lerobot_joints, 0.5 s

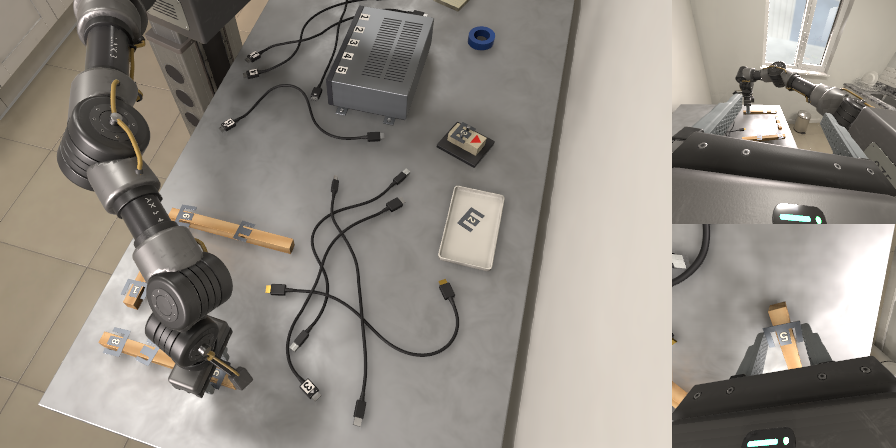R joints 99 52 -134 43 -69 30 -108, 514 -675 32, -4 -1 -100, 22 -97 0, 48. L joints 86 20 -44 140 -48 -13 -62, 315 -79 456, -2 -100 -7, -100 2 -6, 110. Torso joints 751. Base. Camera 866 -756 940, -31 40 -86, 84 54 -6
{"right_j1.pos": 98.5, "right_j2.pos": 51.8, "right_j3.pos": -134.5, "right_j4.pos": 43.0, "right_j5.pos": -68.5, "right_j6.pos": 29.9, "right_j7.pos": -108.4, "right_grip.pos": 43, "left_j1.pos": 85.8, "left_j2.pos": 20.0, "left_j3.pos": -43.7, "left_j4.pos": 140.1, "left_j5.pos": -47.9, "left_j6.pos": -13.2, "left_j7.pos": -61.7, "left_grip.pos": 100, "t1.pos": 751.3, "forward.pos": 0.0, "left.pos": 0.0, "turn_left.pos": 0.0}

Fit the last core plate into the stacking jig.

{"right_j1.pos": 101.1, "right_j2.pos": 52.0, "right_j3.pos": -135.1, "right_j4.pos": 43.6, "right_j5.pos": -70.7, "right_j6.pos": 29.8, "right_j7.pos": -109.2, "right_grip.pos": 36, "left_j1.pos": 85.9, "left_j2.pos": 20.0, "left_j3.pos": -43.7, "left_j4.pos": 140.1, "left_j5.pos": -47.9, "left_j6.pos": -13.2, "left_j7.pos": -61.7, "left_grip.pos": 100, "t1.pos": 751.3, "forward.pos": 0.0, "left.pos": 0.0, "turn_left.pos": 0.0}
